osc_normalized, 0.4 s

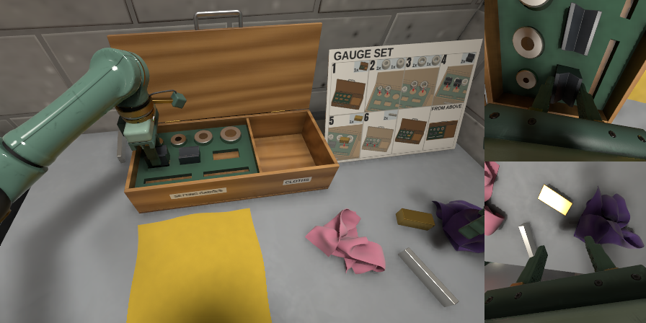R 346 -446 116, 1 0 -100, 51 -86 0, 62. L 531 209 101, -1 -1 -100, -99 -15 1, 36. Base. Head 0 50. Camera 155 0 520, 64 0 -77, 0 -100 0

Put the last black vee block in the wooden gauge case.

[0.000, 0.000, 0.000, 0.000, 0.000, 0.000, -0.13, 0.000, 0.000, -0.072, 0.013, 0.003, -0.001, 0.54, 0.000, 0.000, 0.000, 0.000, 0.000]
